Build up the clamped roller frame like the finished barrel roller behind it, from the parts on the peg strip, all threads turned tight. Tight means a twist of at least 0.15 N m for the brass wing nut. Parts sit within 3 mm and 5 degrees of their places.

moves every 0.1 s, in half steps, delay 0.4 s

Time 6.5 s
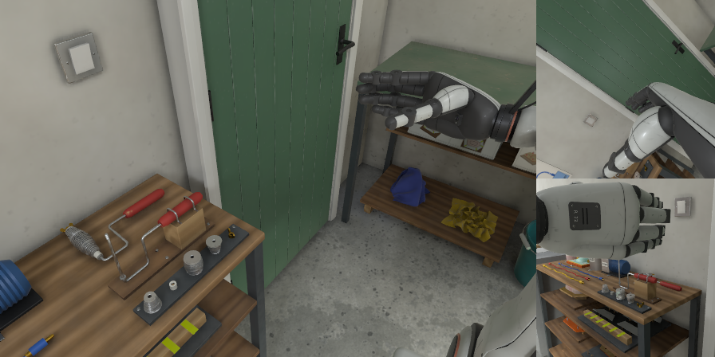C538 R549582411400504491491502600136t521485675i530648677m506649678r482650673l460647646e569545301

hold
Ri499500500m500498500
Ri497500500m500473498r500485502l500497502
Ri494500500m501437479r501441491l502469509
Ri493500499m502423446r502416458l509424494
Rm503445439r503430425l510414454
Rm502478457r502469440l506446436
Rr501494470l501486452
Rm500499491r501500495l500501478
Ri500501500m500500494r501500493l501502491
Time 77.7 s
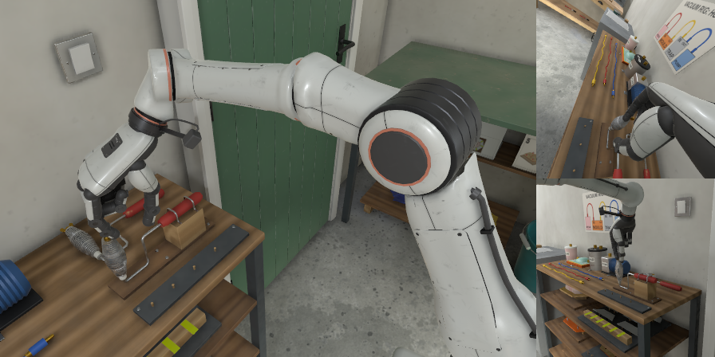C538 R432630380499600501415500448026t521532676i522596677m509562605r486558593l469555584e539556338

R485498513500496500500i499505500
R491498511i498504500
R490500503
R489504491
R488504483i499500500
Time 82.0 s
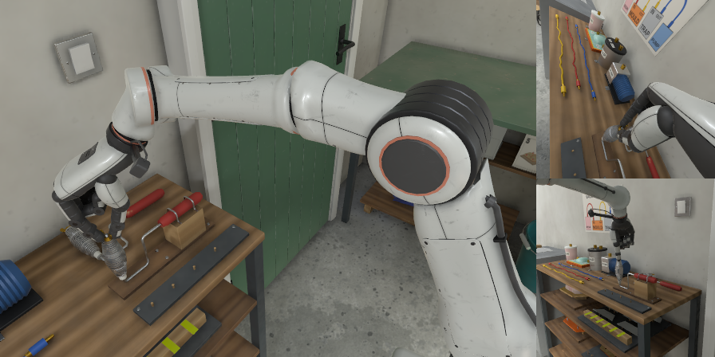C538 R422632378500600499400500504000t519551676i523579678m509562593r486559582l470559574e542553330

R504498499502550499500
R504498499502550499500
R504498499502552499500
R504498499502556499500
R504498499502558499500t508514496m500501499
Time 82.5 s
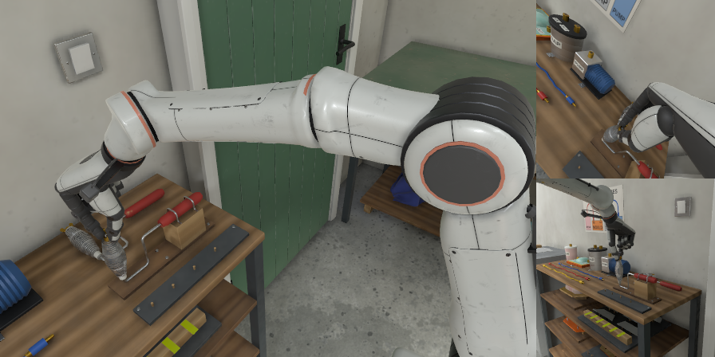C538 R422632378499600499411500545000t519551676i523579678m509563590r485561580l469560572e546550324

R504498499502562499500
R504498499501574497500
R504498499501586497500
R504498499501590497500
R504496499501588497500t506514496i502483494
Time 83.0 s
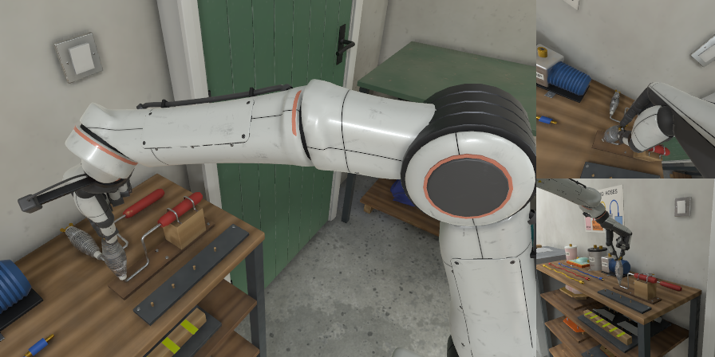C538 R422632378498600499445499583000t518551676i523579678m509564589r485561580l469560572e543551321

R504496499499578498500
R504498499499568498500
R506498498499546496500
hold
hold
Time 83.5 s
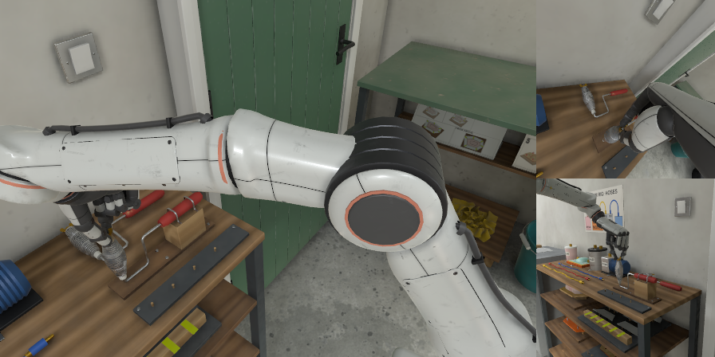C538 R422632378497600500518500598000t513551676i523579678m509564589r485561580l469560572e523561322

R507496496499504498500
hold
hold
Ri502485495
Rt512505499i501496498m500500503r500499502l501498503
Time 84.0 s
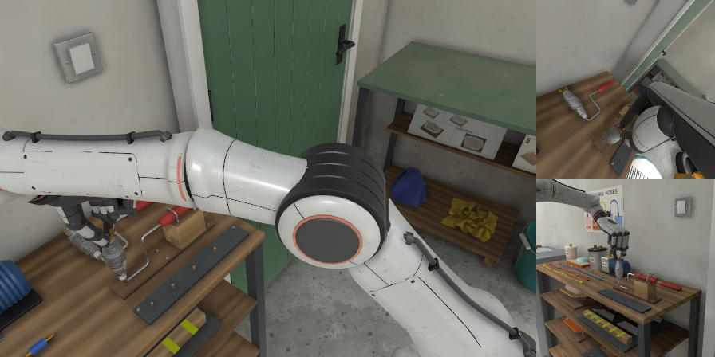C538 R421632379499600501537500593000t510550675i523578678m509564589r485561580l469560572e516567323

Rt510490501i499513500m500498510r500497509l502496505
Rt508481502i497525501m500496511r500498508l501498508
R505496496t509480502i497524500m500499511r500499505l500499506
Rt507486500i497523500m500500507r500500503l500499503
Rt503496500i499506499m500500503r500500503l500500502
Ri500499500m500500502r500500503l501500502
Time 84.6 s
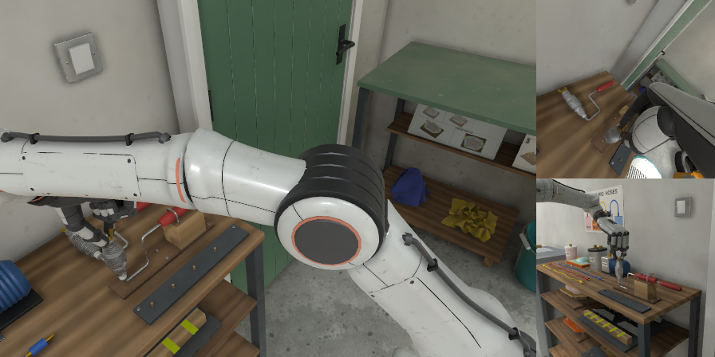C538 R421632378499600501537500593010t516542676i524585677m509561598r486558587l470556578e516567323

Rr500500503l501500502
Rt499501500r500500503l501500502
Rr500499502l501500502
Ri500499500
R503494501l500499501
